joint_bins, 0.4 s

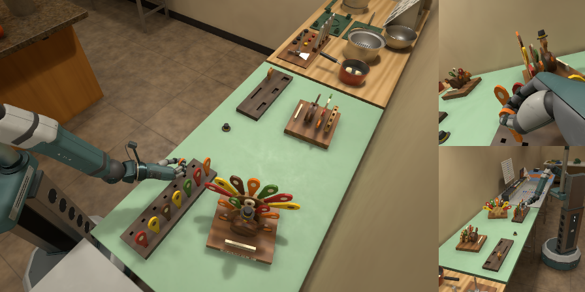R joints -98 53 102 -43 73, -76 688 122, -67 59 -46, 66 75 0, 3, tips 16 37 124, 21 54 125, 4 54 126. Torso joints 728. Base. Camera 464 761 920, -60 7 -80, 11 99 1

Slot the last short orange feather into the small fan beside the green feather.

129 102 129 171 87 0 128 128 128 128 128 128 128 128 128 128 128 128 128
